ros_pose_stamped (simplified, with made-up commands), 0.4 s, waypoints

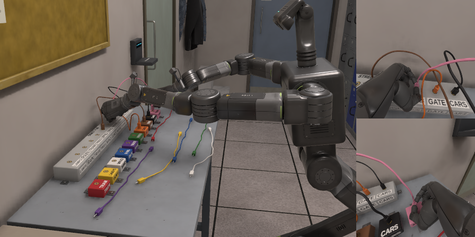R 669 -279 867, 46 49 -74, 75 -66 3, 2, tips 19 34 107, 18 56 108, 7 45 63, -10 43 56, -22 42 51. L 792 -77 883, 24 -63 -74, -94 -33 -3, 2, tips 17 -34 107, 19 -56 110, 7 -45 63, -10 -43 56, -22 -41 51. Base. Camera 296 1335 1376, 14 -94 -32, -99 -15 1
right_pose: {position: {x: 0.6692, y: -0.2793, z: 0.8667}, orientation: {x: -0.846, y: -0.391, z: -0.335, w: 0.137}}
right_gripper: {position: 0.0022}
right_thumb: {thumb_x: 0.0186, thumb_y: 0.0337, thumb_z: 0.1069}
right_index: {index_x: 0.0184, index_y: 0.0564, index_z: 0.1083}
right_middle: {middle_x: 0.0067, middle_y: 0.0454, middle_z: 0.0629}
right_ring: {ring_x: -0.0100, ring_y: 0.0433, ring_z: 0.0556}
right_little: {little_x: -0.0219, little_y: 0.0418, little_z: 0.0507}
left_pose: {position: {x: 0.7922, y: -0.0766, z: 0.8834}, orientation: {x: 0.757, y: -0.544, z: 0.302, w: 0.198}}
left_gripper: {position: 0.0015}
left_thumb: {thumb_x: 0.0171, thumb_y: -0.0339, thumb_z: 0.1071}
left_index: {index_x: 0.0192, index_y: -0.0560, index_z: 0.1097}
left_middle: {middle_x: 0.0067, middle_y: -0.0448, middle_z: 0.0627}
left_ring: {ring_x: -0.0105, ring_y: -0.0428, ring_z: 0.0558}
left_little: {little_x: -0.0218, little_y: -0.0415, little_z: 0.0510}
base: {forward: 0.0000, left: 0.0000, turn_left: 0.000}

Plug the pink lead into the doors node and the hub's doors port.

right_pose: {position: {x: 0.6723, y: -0.2741, z: 0.8791}, orientation: {x: -0.850, y: -0.386, z: -0.325, w: 0.149}}
right_gripper: {position: 0.0064}
right_thumb: {thumb_x: 0.0186, thumb_y: 0.0314, thumb_z: 0.1069}
right_index: {index_x: 0.0183, index_y: 0.0600, index_z: 0.1087}
right_middle: {middle_x: 0.0068, middle_y: 0.0446, middle_z: 0.0636}
right_ring: {ring_x: -0.0102, ring_y: 0.0436, ring_z: 0.0555}
right_little: {little_x: -0.0214, little_y: 0.0418, little_z: 0.0507}
left_pose: {position: {x: 0.7934, y: -0.0822, z: 0.8972}, orientation: {x: 0.762, y: -0.540, z: 0.290, w: 0.208}}
left_gripper: {position: 0.0064}
left_thumb: {thumb_x: 0.0169, thumb_y: -0.0298, thumb_z: 0.1073}
left_index: {index_x: 0.0177, index_y: -0.0599, index_z: 0.1102}
left_ring: {ring_x: -0.0107, ring_y: -0.0431, ring_z: 0.0554}
left_little: {little_x: -0.0214, little_y: -0.0414, little_z: 0.0511}
base: {forward: 0.0003, left: 0.0005, turn_left: 0.000}
